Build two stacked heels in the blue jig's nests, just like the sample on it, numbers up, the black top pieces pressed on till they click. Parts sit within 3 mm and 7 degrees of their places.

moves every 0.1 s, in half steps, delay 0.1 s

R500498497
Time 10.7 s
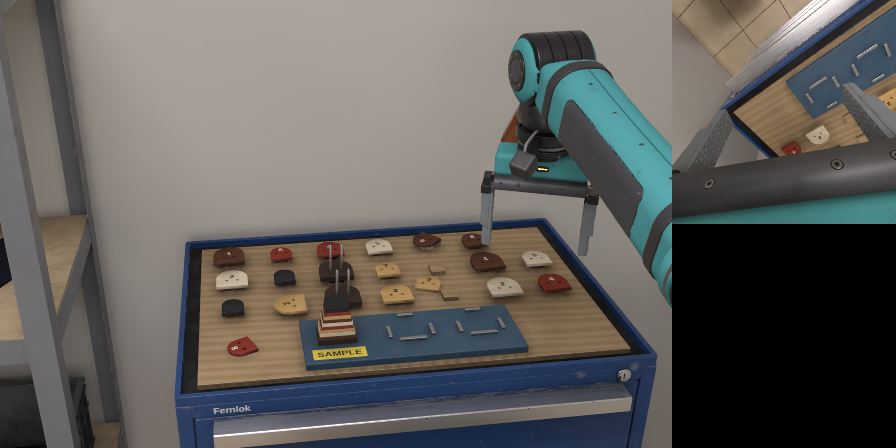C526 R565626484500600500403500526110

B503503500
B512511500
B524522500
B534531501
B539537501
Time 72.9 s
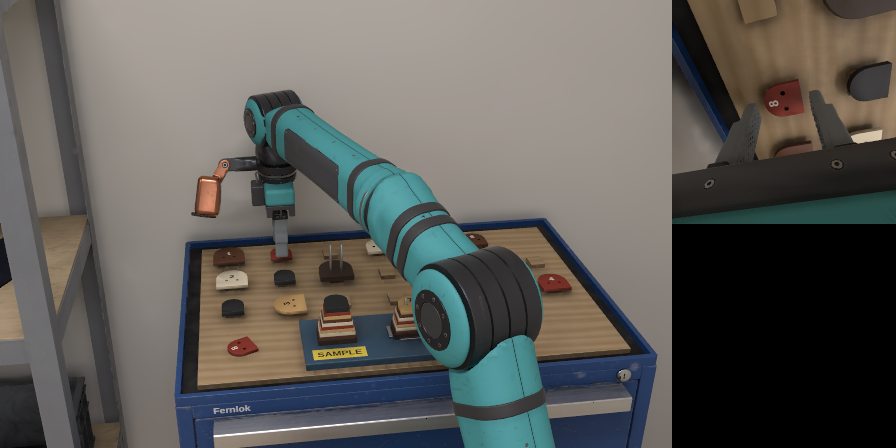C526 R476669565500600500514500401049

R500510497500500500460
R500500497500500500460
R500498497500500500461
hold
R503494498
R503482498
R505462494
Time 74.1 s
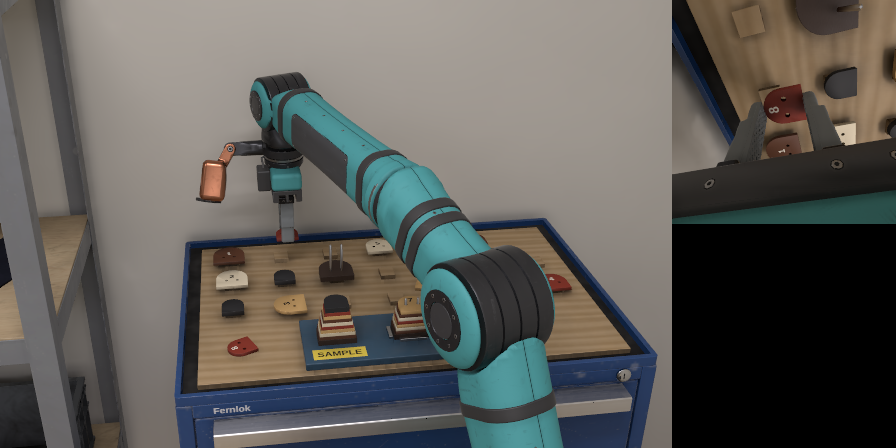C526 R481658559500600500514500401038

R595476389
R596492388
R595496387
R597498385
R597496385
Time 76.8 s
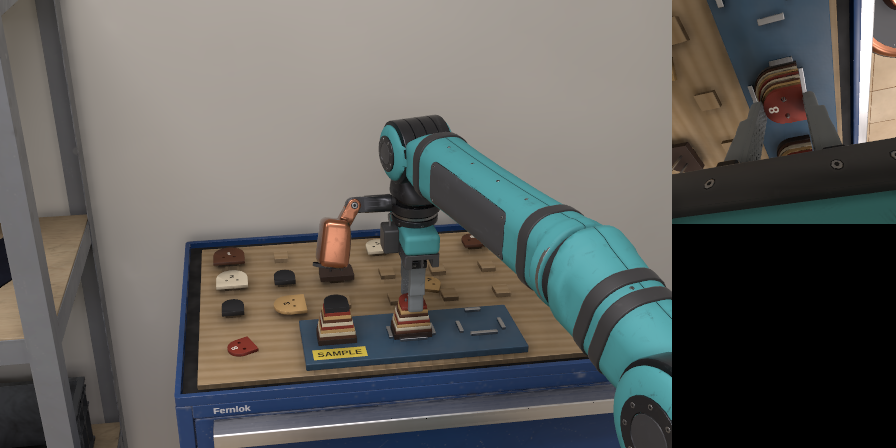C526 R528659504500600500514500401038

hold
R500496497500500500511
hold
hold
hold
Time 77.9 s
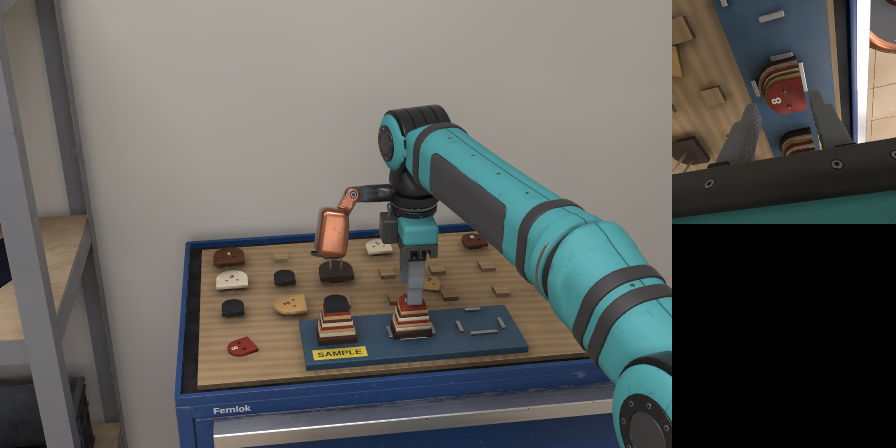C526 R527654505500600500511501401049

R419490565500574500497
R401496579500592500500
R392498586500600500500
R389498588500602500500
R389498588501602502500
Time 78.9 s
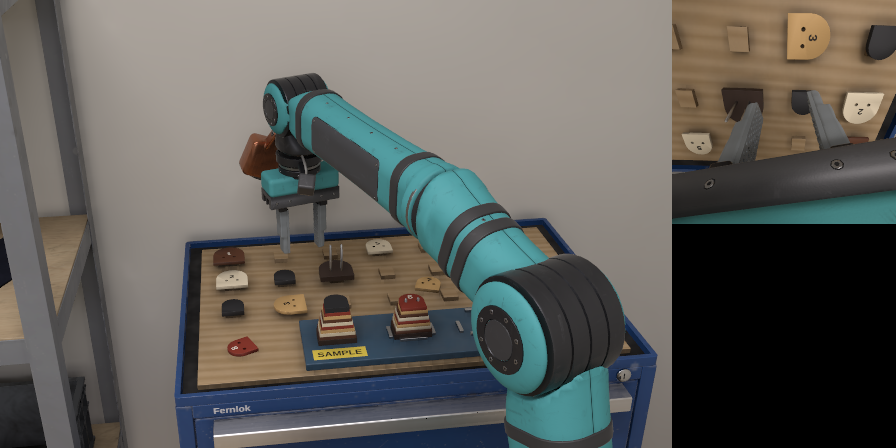C526 R485655539500600500406500467046

R466548525501532502500
R487530510
hold
hold
hold
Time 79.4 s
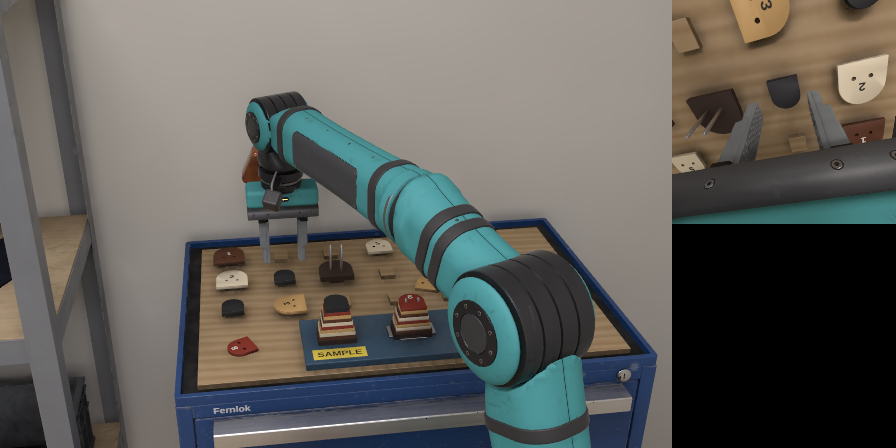C526 R479663544500600500401500486046

hold
R500520497
R500540497499500498500
R500548497
R499540498
R500524497
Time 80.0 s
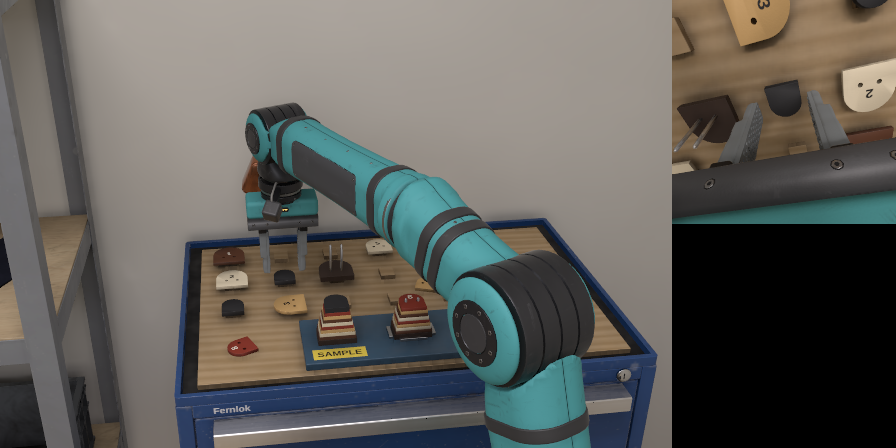C526 R479668544500600500401500486046

R500508497501500502460
R503500498501500502460
R503498498500500500463
hold
R500494497
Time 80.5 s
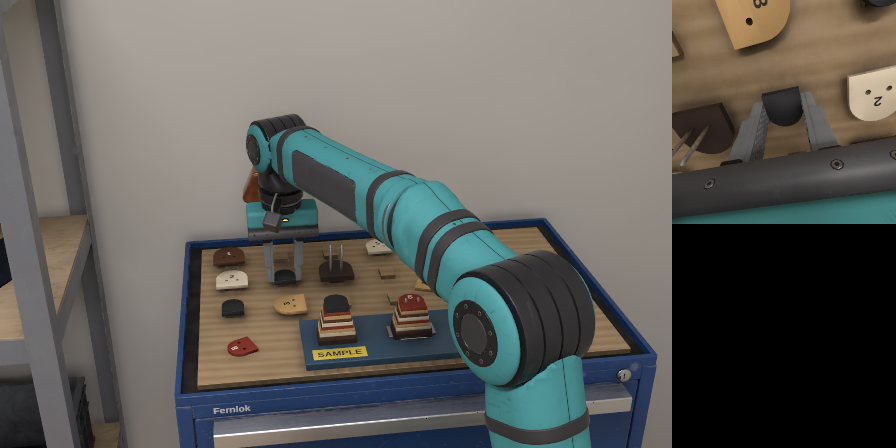C526 R479672544500600500401500486034

R502480496
R507458492
R524426479
R546400461
R577406435
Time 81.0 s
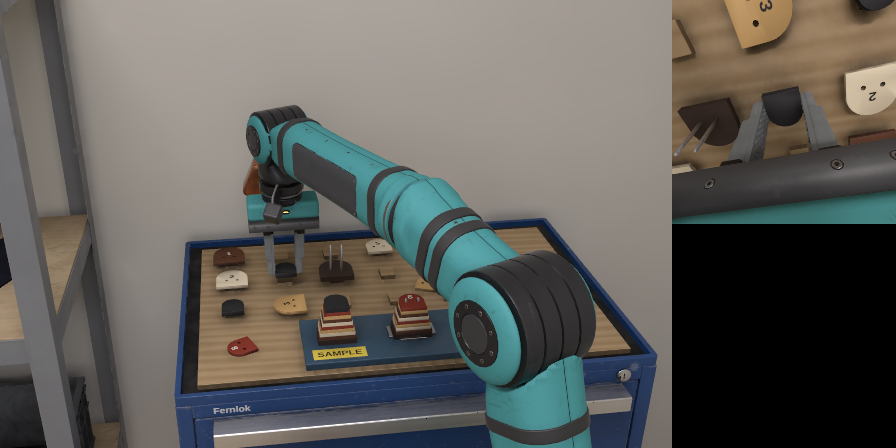C526 R480666543500600499401500486034

R599428416
R614460405
R619480402
R617492400
R617496400
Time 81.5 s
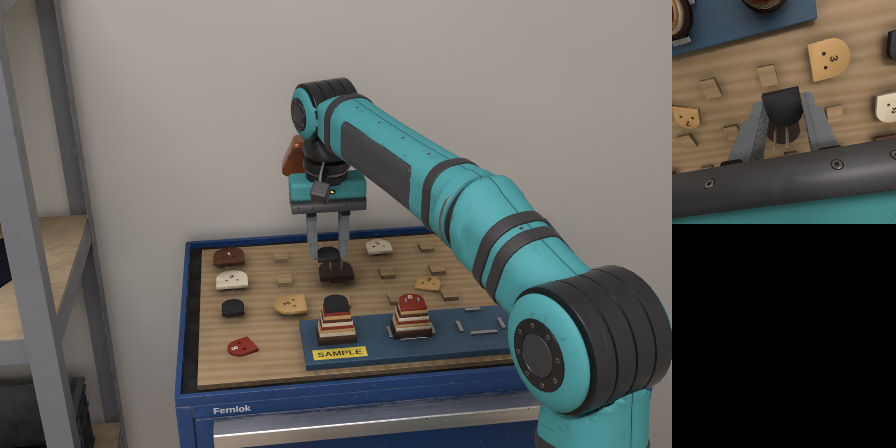C526 R500653527500600500401500486034

R616496401
R612496406
R591496425
R565498444
R538506467
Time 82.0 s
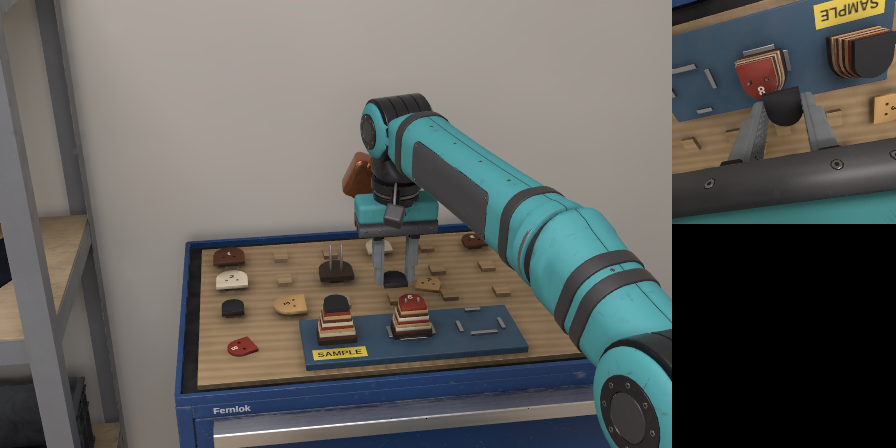C526 R524653507500600500401500486034

R518512484
R505512494
hold
hold
hold
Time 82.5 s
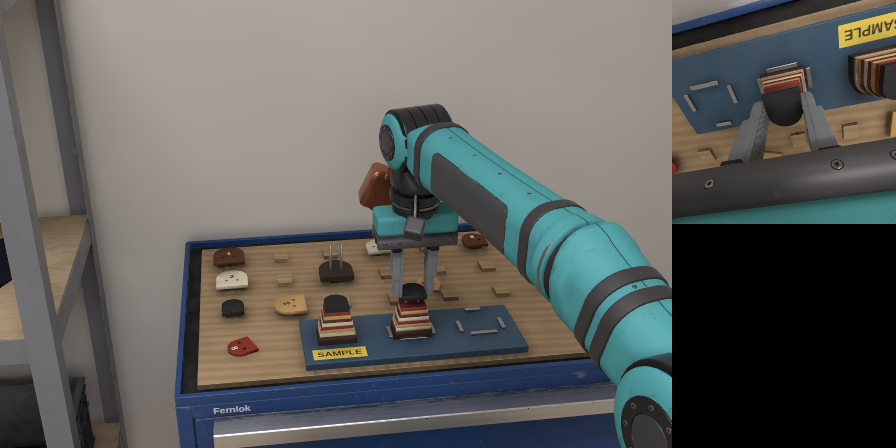C526 R528655503500600499401500486034

R502500499
R502504499503500500500
R500508497
R500510497
R500518497
R500524497
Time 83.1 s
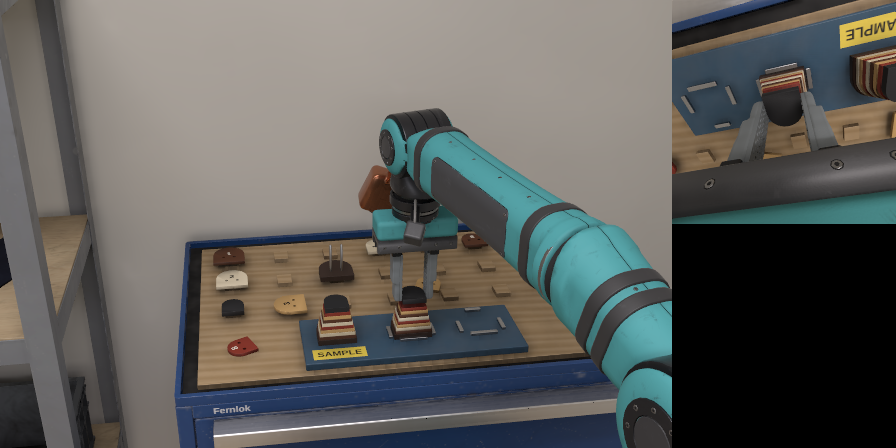C526 R528656503500600501401500486034

R500524497
R500528497
R502526499
R502524499
R502512499
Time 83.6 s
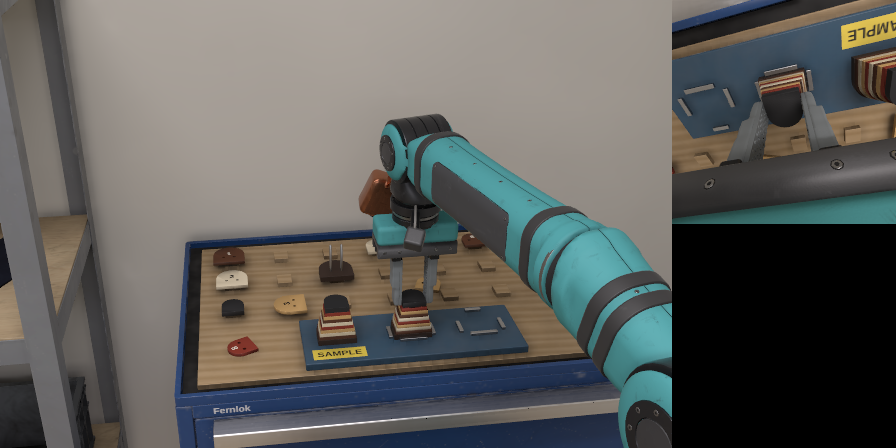C526 R528658503500600501401500486034

R502502499
hold
R500500497
R500500497500500500500
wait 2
R500496497
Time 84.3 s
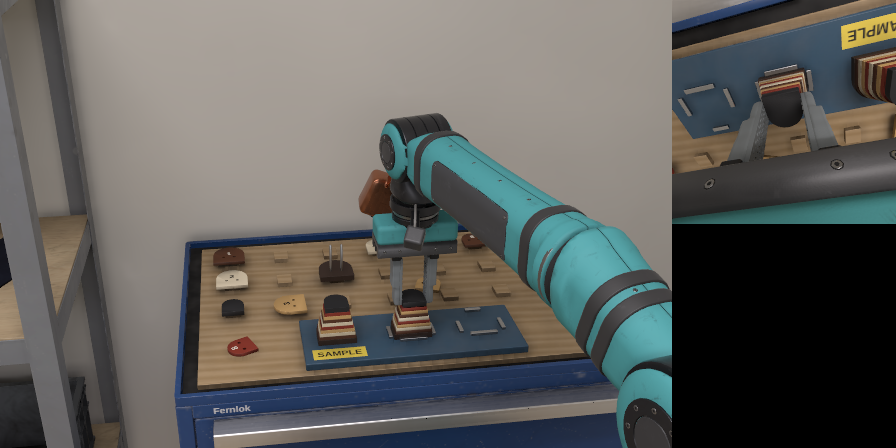C526 R528658503500600500401500486034

R500490497
hold
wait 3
R502498499
R502502499500500500511
hold
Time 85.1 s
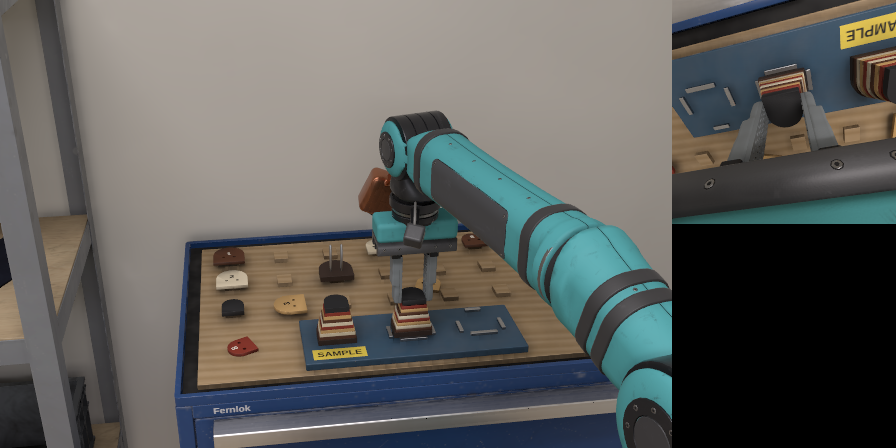C526 R528657503500600500401500486034

hold
hold
R500496497
R500484497
R500472500
R491468512
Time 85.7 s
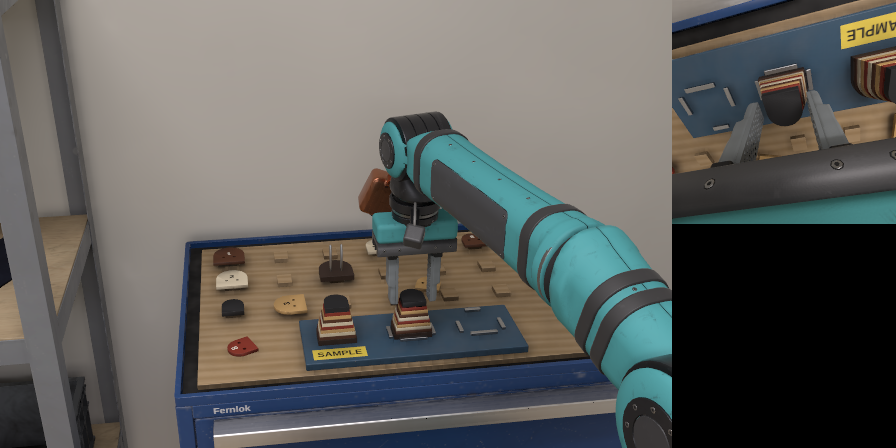C526 R528657503500600500401500486045

R480476530500500500523
R461486561
R443494590
R430496610
R422498620
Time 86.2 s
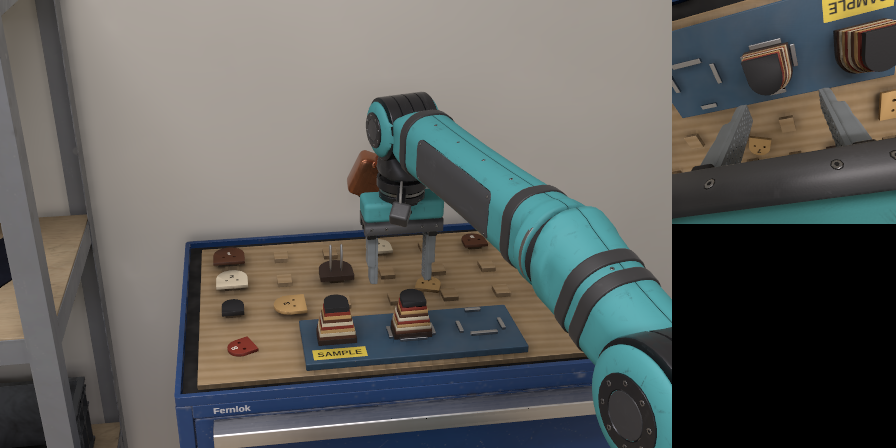C526 R523653512500600500401500486068

R419498623
R421498621
R428500608
R443502590
R461512559
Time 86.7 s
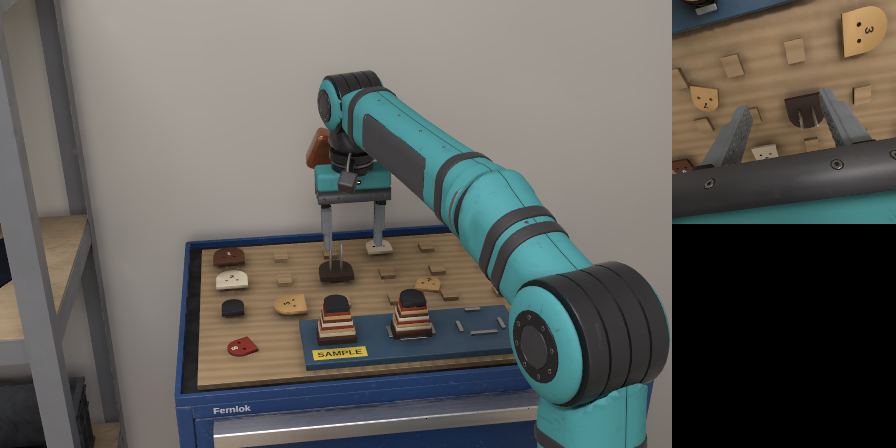C526 R506653538500600500401500486068

R478520531
R493518510
hold
hold
hold
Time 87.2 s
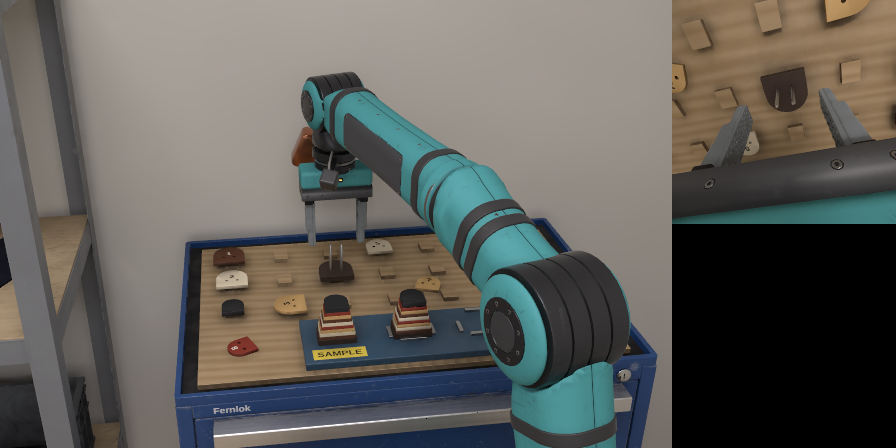C526 R501656546500600500401500486068

hold
R502518499501500502500
R500538500
R500558500
R500564497
R500556497
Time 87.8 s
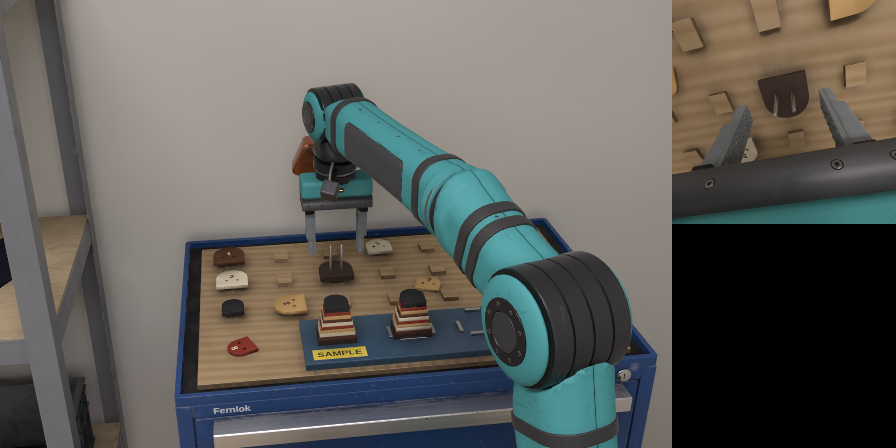C526 R500662547500600500401500486068

R502542496
R500524497
R500510497500500500460
R500502497500500500460
R502500499500500500460
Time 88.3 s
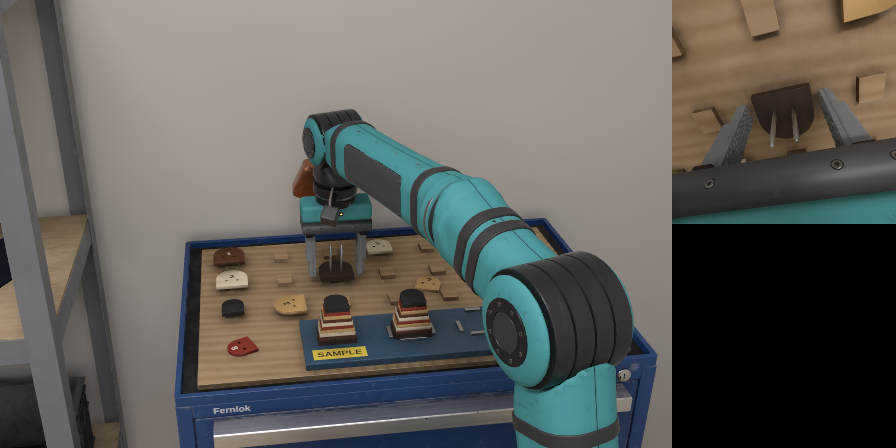C526 R500671546500600500401500486064

R503498498501500502490
R503496498501500502490
R503482498500500500490
R502460496
R510426490
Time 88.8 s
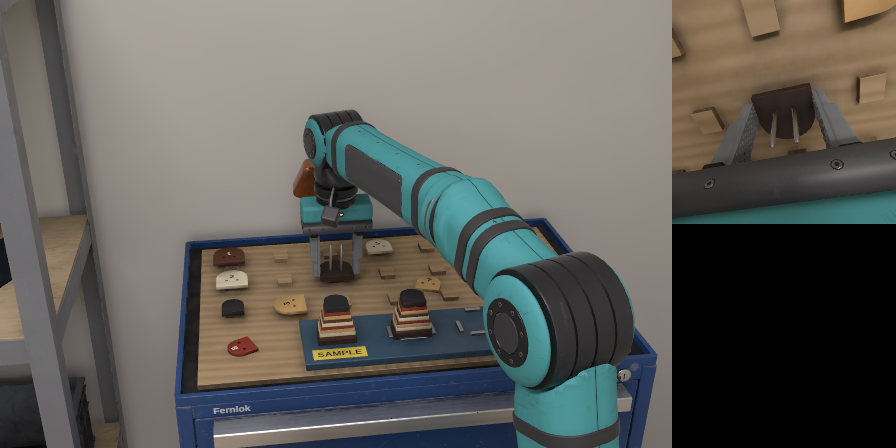C526 R500670546499600500401499486055

R526404478503500500500
R555410457
R582432436502500503500
R606464421504500505500
R615482414504500505500
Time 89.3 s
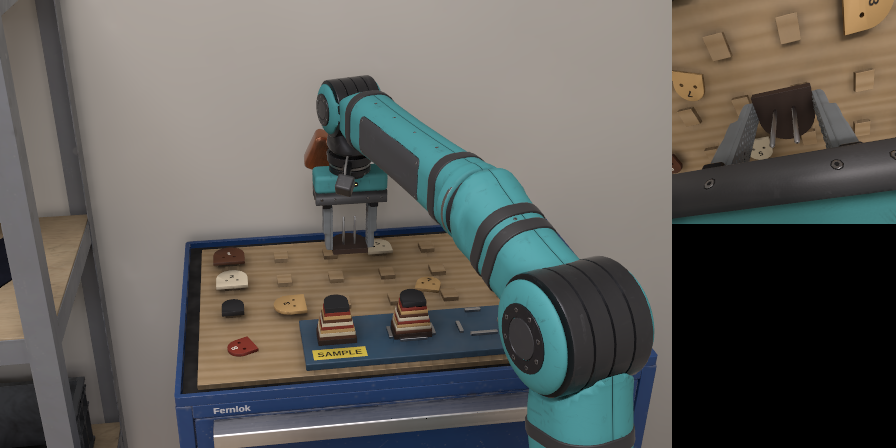C526 R508655541499600501401499486055

R622494409504500505500
R622498406502500503500
R622506406502500503500
R621518408502500503500
R614548412502500503500
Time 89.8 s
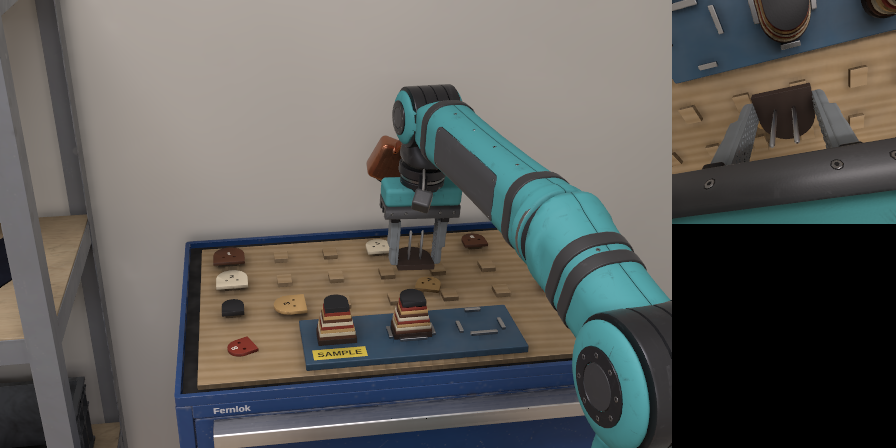C526 R533653522495600504401495486055

R603570421504500502500
R577568440504500502500
R550550460
R526526481
hold
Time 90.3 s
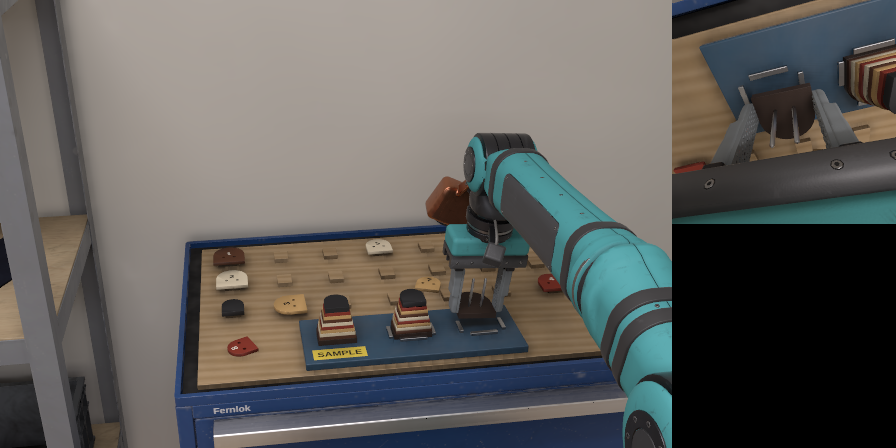C526 R553665507492599506401493486055

hold
R500498497
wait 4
R499498498
hold
hold
hold
R502502499
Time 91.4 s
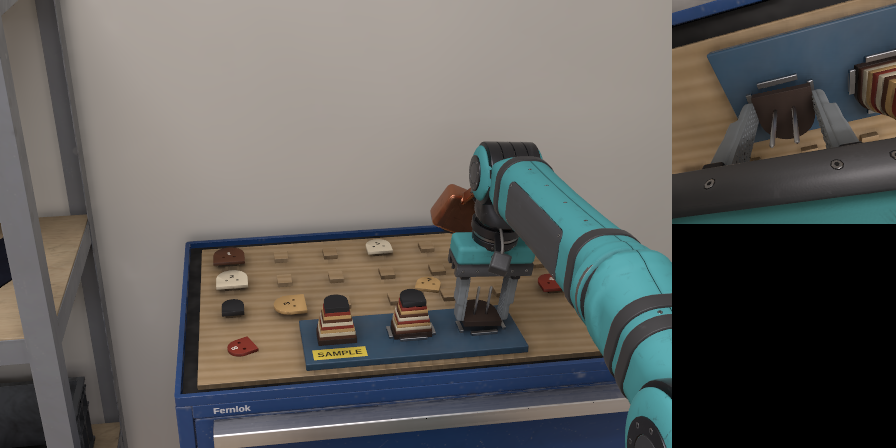C526 R554667507492600506401493486055

R502504499
R502506499
R500508497
R502506496
R504504495499500498500
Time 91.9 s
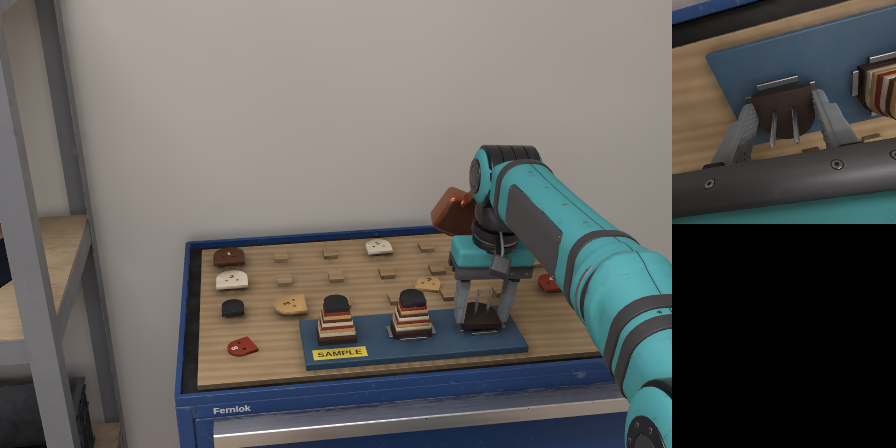C526 R554668507492600506401493486055

R504502495496500495500
R502502496494500492500
R502504499492500489500
R500504500492500489500
R499502498494500492500
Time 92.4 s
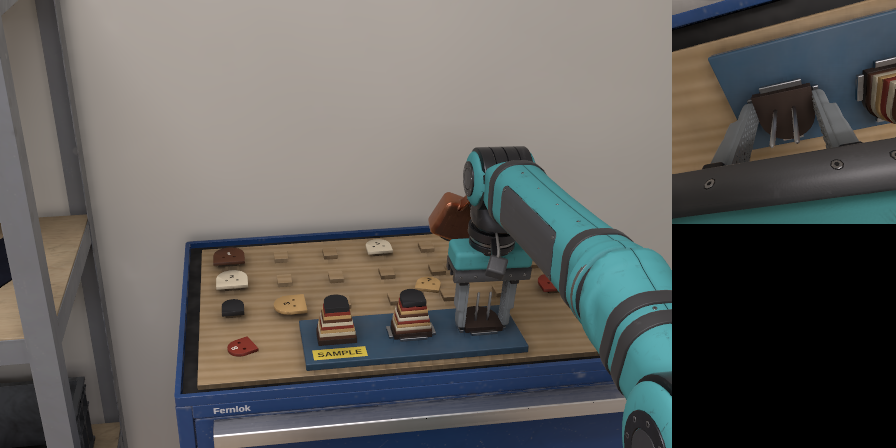C526 R554669506497600503401498486055

R499500498496500495500
R499500498
hold
hold
R499500498500500500511
hold
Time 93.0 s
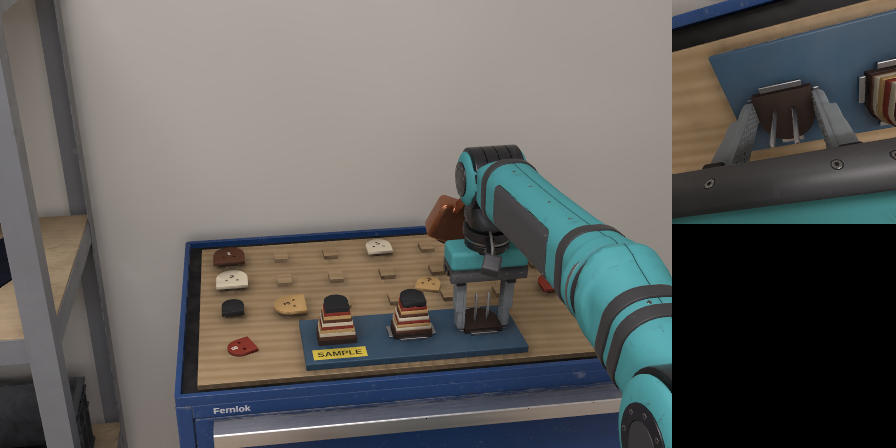C526 R554670507500600500401500486055

hold
hold
R502490499
R502474499
R499446498
R496418501500498500500
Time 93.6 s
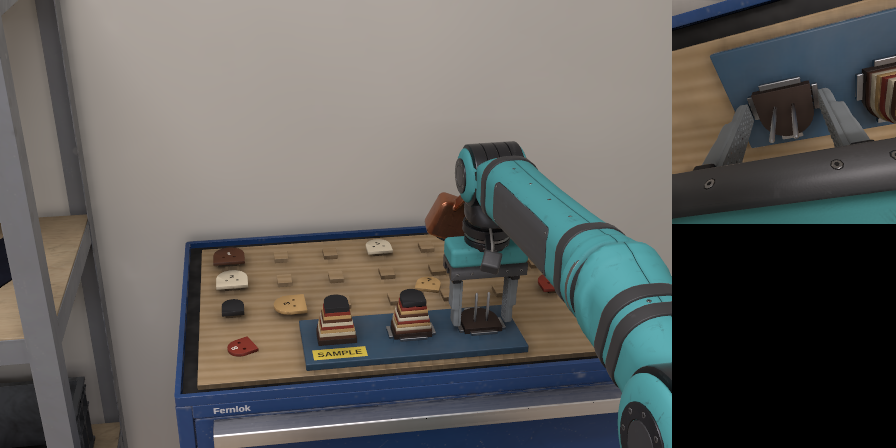C526 R554668507500600500401500486066

R480412510500492500500
R455428523500480500500
R425454541500466500500
R398478554500454500500
R380492567500446500500
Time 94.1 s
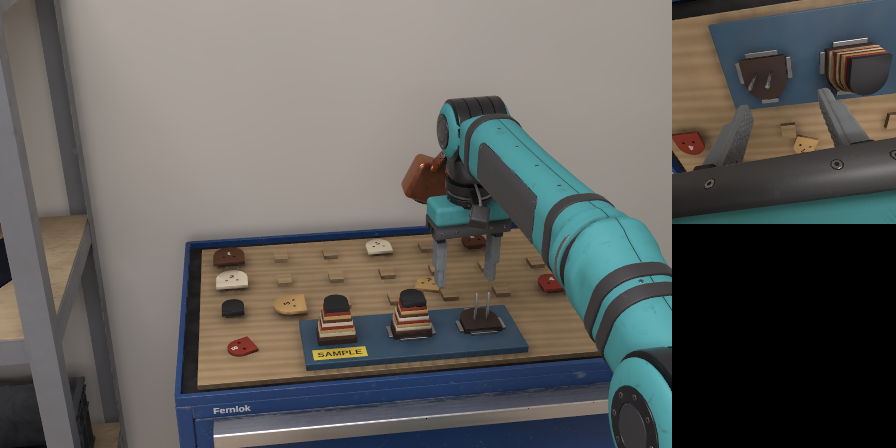C526 R546653511500600500404501473066

R373496570498442501500
R369498572500442503500
R368498571500442503500
R368498571501442502500
R368498571501442502500
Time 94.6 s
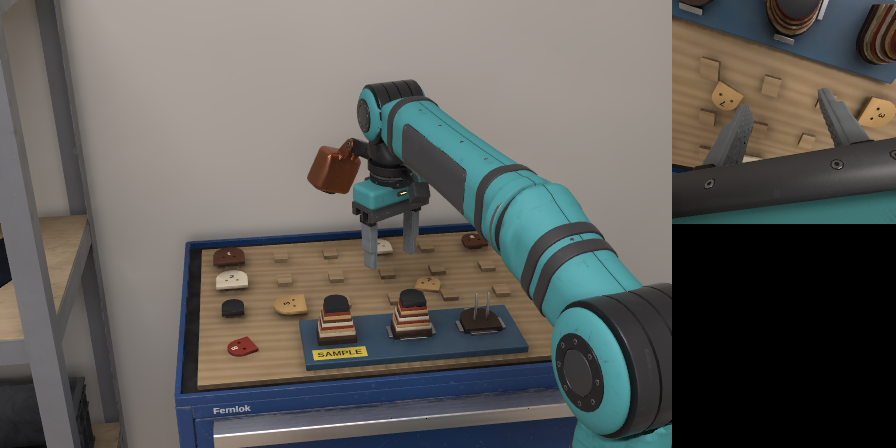C526 R519653527500600500423500436066

R370498570501442502500
R371498571500442503500
R369498572500440503500
R369500572500442500500
R369500572500442500500
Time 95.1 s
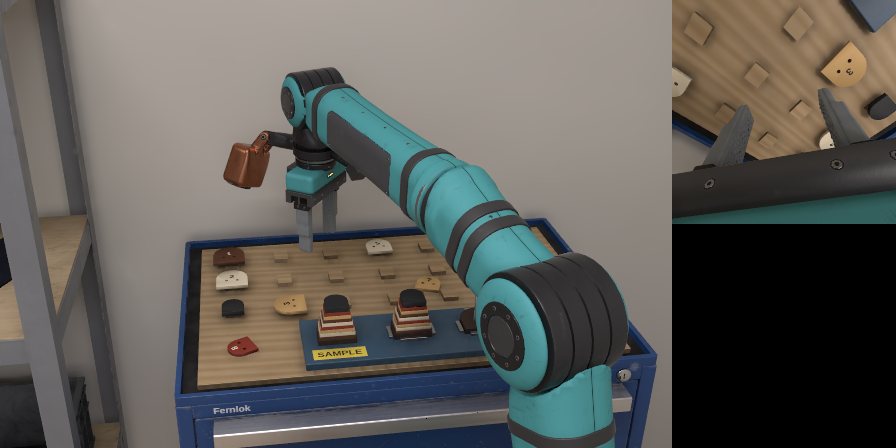C526 R490653543500600500458500409066

R371498571501442502500
R373498570501442502500
R374498569501442502500
R390512560500450500500
R415534546500462500500
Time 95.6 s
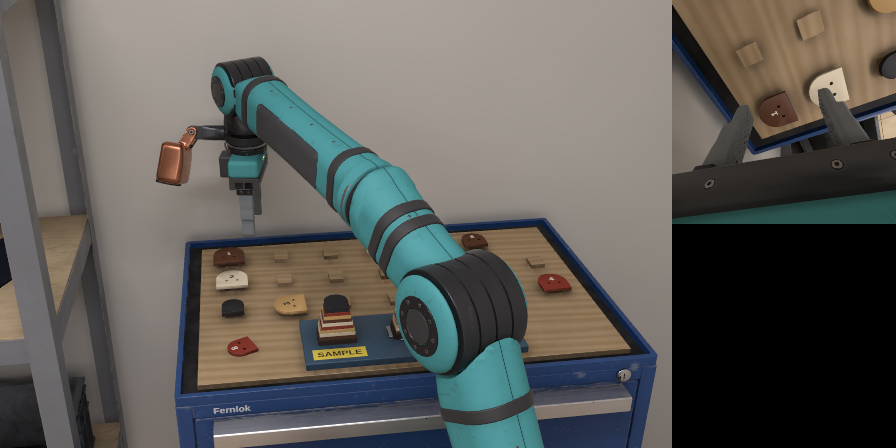C526 R463653558500600500500500400066

R447550529500476500500
R475552514
R492540503
R499522498
hold
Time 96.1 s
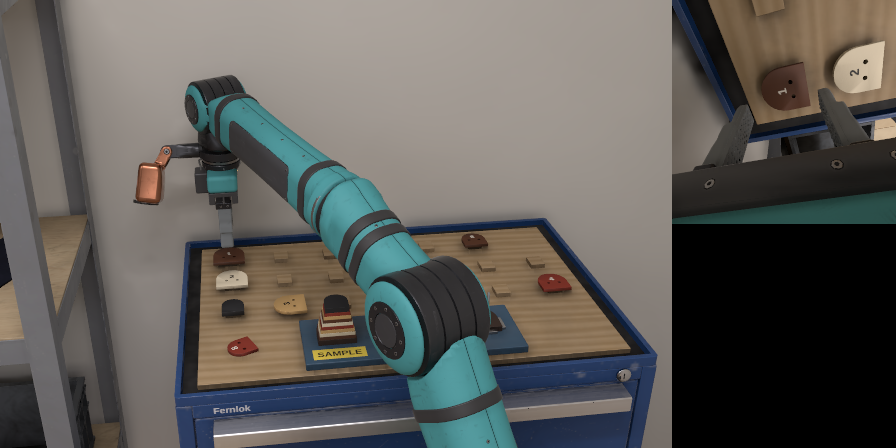C526 R454663563500600500514500401066

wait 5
R503496498
hold
hold
hold
R500518497
R500540497498498501500
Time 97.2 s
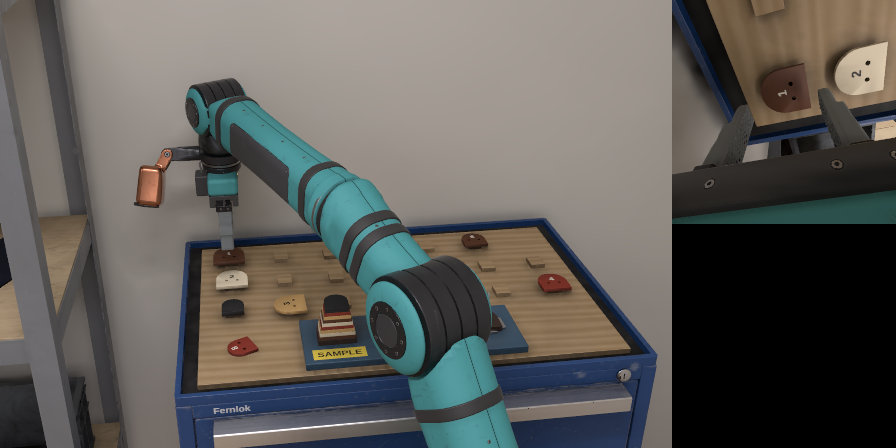C526 R454663563500600500514500401066

R500548497
R502540496
R502522496
R502508496501500502460
R500500497502500499460
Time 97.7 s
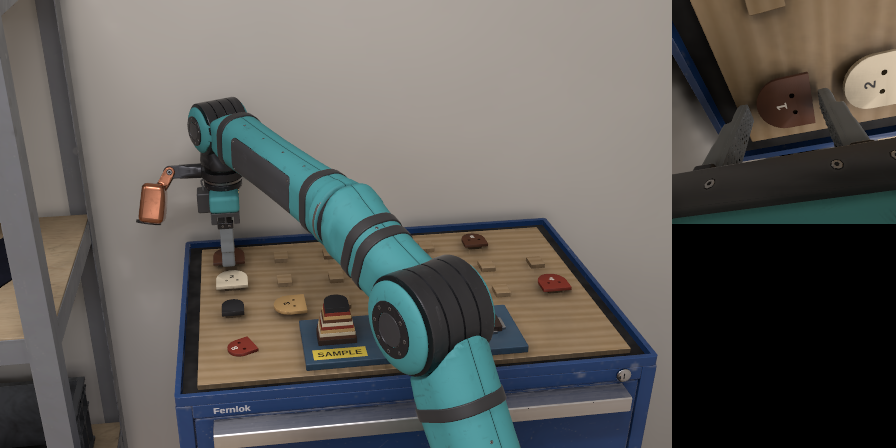C526 R454672563500600499514499401066

R500496497502500499460
R500496497500500500490
R502494499500500500490
R503480498501500502490
R508460494
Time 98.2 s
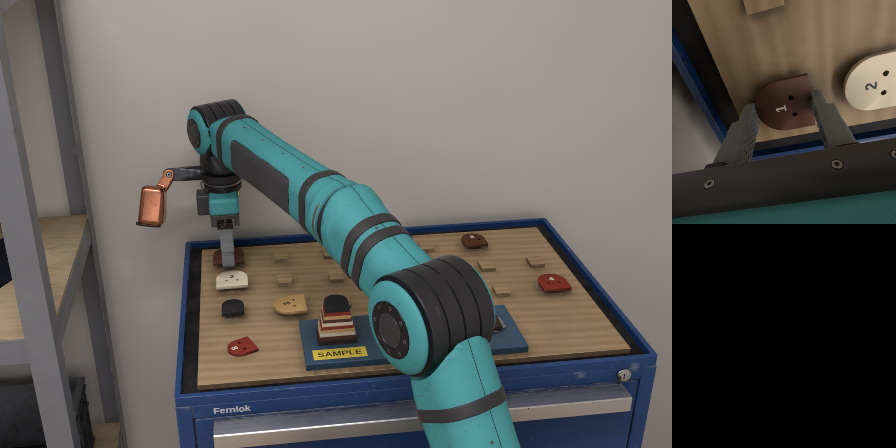C526 R453672563500600500514500401052

R527426482
R553402471500500500500
R585404454
R610426440
R627456430
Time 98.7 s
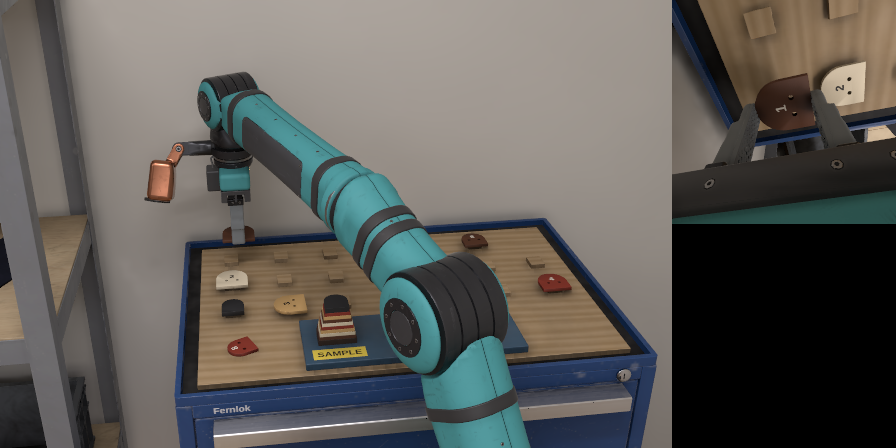C526 R461658560500600500515500401052

R634478425
R634492425
R635496427
R635498427
R635498424
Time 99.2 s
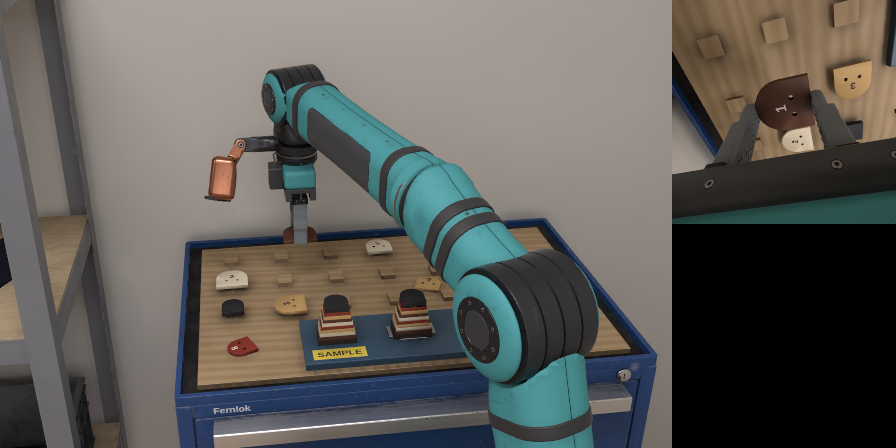C526 R488653545499600500515500401052

R635496424
R635496424
R635496427
R635498427
R635496427
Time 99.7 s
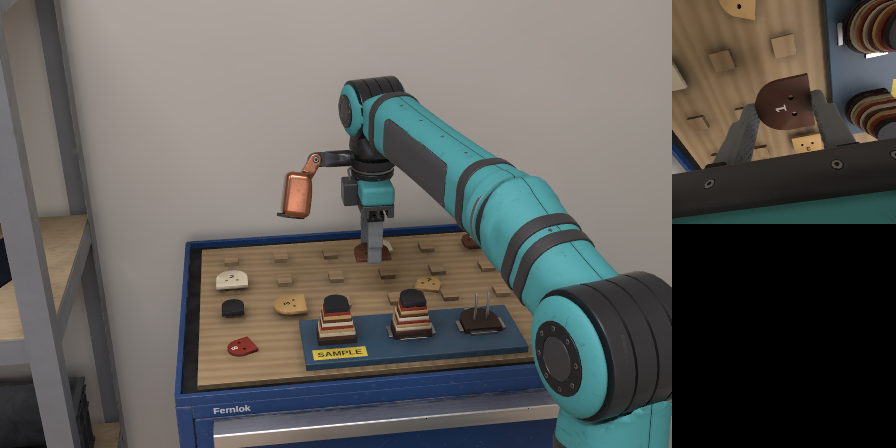C526 R517653529499600500515500401052

R635496427
R632496426
R624498432
R599498446
R571498462
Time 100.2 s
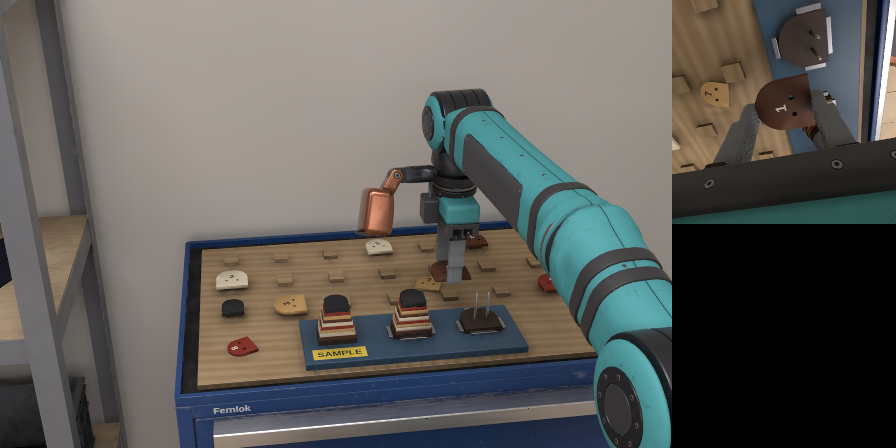C526 R545653514499600500515500401052

R539506479
R517512490
R505512496
hold
R500500497
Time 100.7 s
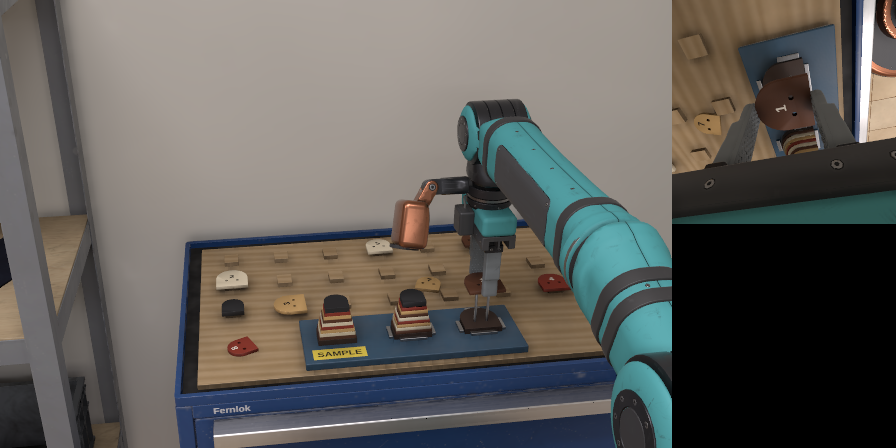C526 R554655510500600500514500401052

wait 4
R499498498
hold
hold
hold
R500500497
R499502496
R499506496498500501500
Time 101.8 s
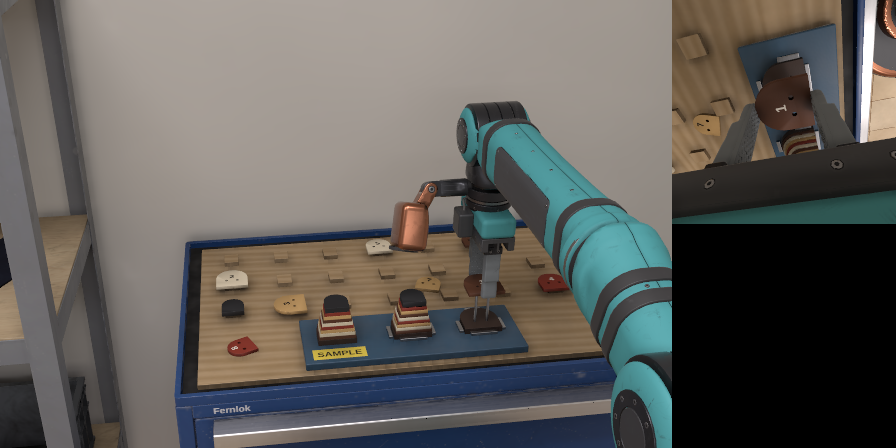C526 R554656510500600500514500401052

R499510496
R500520497
R500532497
R500548497
R499558498
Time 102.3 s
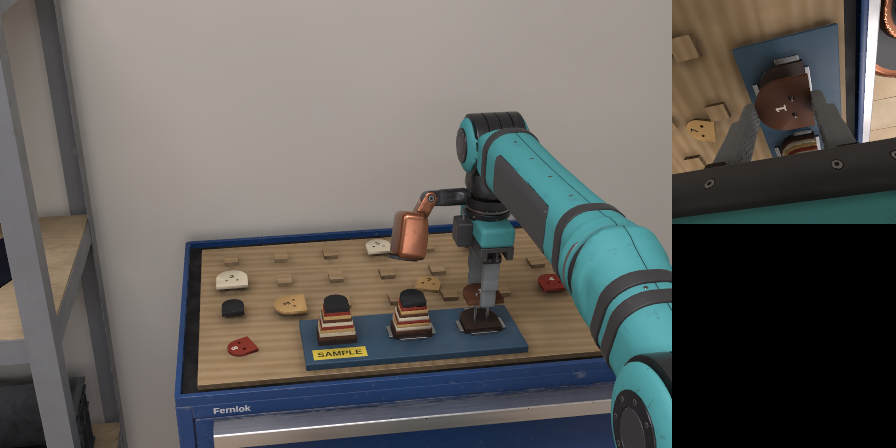C526 R554660509499600499514499401052

R500550497
R500534497
R500516497
hold
hold
